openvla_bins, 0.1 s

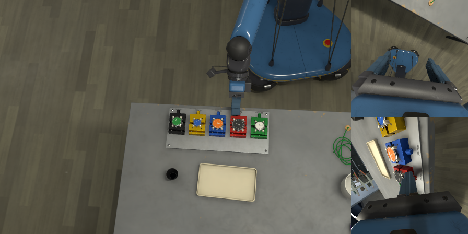R 205 -20 1402, 2 88 48, 14 -48 87, 0. L 593 -204 1247, 10 35 93, -99 16 4, 94. Camera 2218, -11 -34 -94

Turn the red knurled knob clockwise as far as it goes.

145 128 124 128 128 128 2 128 128 128 128 128 128 255
